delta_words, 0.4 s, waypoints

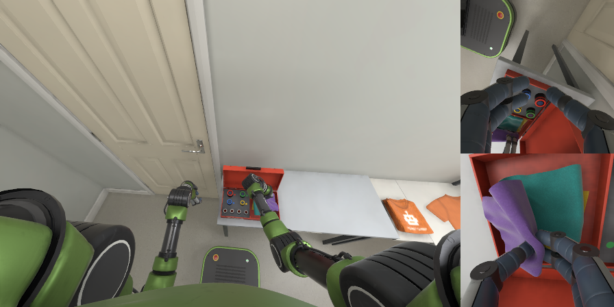R 218 945 345, 18 98 -1, -98 18 7, 0, tips 0 -9 146, 12 6 147, -12 6 147. L -179 814 304, 18 98 9, -30 -3 95, 20, tips 0 19 146, 12 -18 147, -12 -18 147. Base. Camera 1036, 0 81 59, 100 0 0

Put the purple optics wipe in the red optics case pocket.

R left 11 down 7 tipright 5t500521489i500485493m500485493 Lt500500500i500500500m500500501 B500500500
